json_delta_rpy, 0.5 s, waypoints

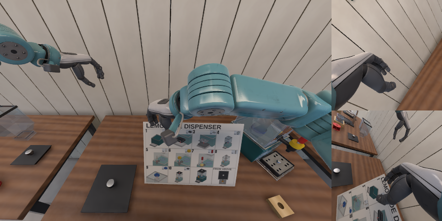R 391 58 324, 6 7 -100, 67 73 9, 47, tips 15 15 124, 21 77 125, 4 78 125. L 552 345 403, 30 -8 -95, -92 24 -31, 35, tips 15 -22 124, 21 -72 125, 4 -72 126. Base. Head 6 40. Camera 155 10 603, 76 8 -65, 11 -99 0

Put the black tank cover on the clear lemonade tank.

{"right": {"position": {"x": 0.2, "y": -0.6, "z": 0.0}, "rotation": {"roll": 0.1, "pitch": 0.0, "yaw": 0.0}, "thumb": {"thumb_x": -0.2, "thumb_y": -0.6, "thumb_z": 0.2}, "index": {"index_x": 0.5, "index_y": 0.4, "index_z": 0.5}, "middle": {"middle_x": 0.0, "middle_y": 0.5, "middle_z": 0.2}}, "left": {"position": {"x": 0.5, "y": -0.7, "z": -0.2}, "rotation": {"roll": 0.1, "pitch": 0.1, "yaw": 0.0}, "thumb": {"thumb_x": 0.2, "thumb_y": -0.5, "thumb_z": 0.0}, "index": {"index_x": 0.0, "index_y": -0.1, "index_z": 0.0}, "middle": {"middle_x": 0.0, "middle_y": 0.7, "middle_z": -0.1}}, "base": {"forward": -13.5, "left": 14.3, "turn_left": 5.7}}
